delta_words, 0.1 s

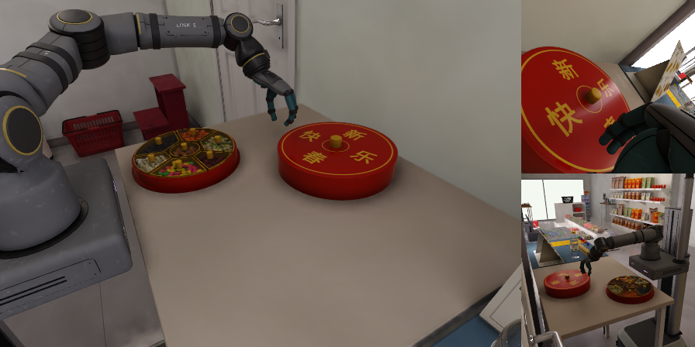R 34 301 700, 4 100 -4, 74 -5 -67, 32, tips 13 17 104, 18 62 105, 4 62 105. Base. Camera 1254, -3 54 84, 100 5 0

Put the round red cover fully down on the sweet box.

R right 68 down 1 near 24 ccw 3 close 1t500500500i500500500m500500500 B500500500
